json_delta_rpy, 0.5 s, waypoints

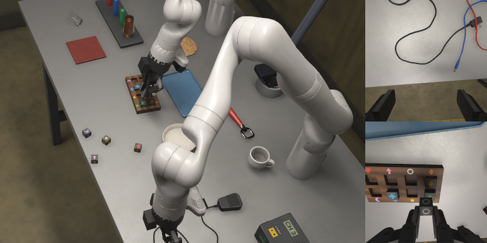R 448 -37 937, 27 0 -96, 2 100 1, 19. L 583 475 1006, 0 0 -100, 0 100 0, 85. Camera 879 968 2173, -31 -54 -78, -93 36 12

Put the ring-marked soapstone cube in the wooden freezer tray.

{"right": {"position": {"x": -25.6, "y": -26.0, "z": -15.8}, "rotation": {"roll": -0.3, "pitch": 0.4, "yaw": -1.8}, "grip": 0.11}, "left": {"position": {"x": 0.0, "y": 0.0, "z": 0.1}}}
